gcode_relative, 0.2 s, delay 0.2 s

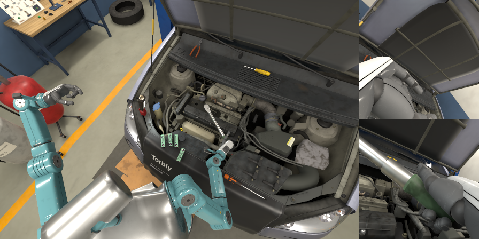R 254 -624 925, 48 -43 -77, 3 -86 50, 0, tips 66 100 72, 22 37 74, 5 33 64. L 531 38 1460, -73 -68 -1, -68 73 0, 25, tips 15 -19 124, 15 -74 125, 6 -43 74. Base. Camera -33 -241 2006, 46 -13 -88, -38 -92 -7

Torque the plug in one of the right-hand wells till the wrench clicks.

T1 G91 G1 X0.3 Y1.6 Z-0.8 A0.1 B-0.1 C-0.3 S0.0
T2 G91 G1 X0.0 Y0.0 Z0.0 A0.0 B0.0 C0.0 S25.1
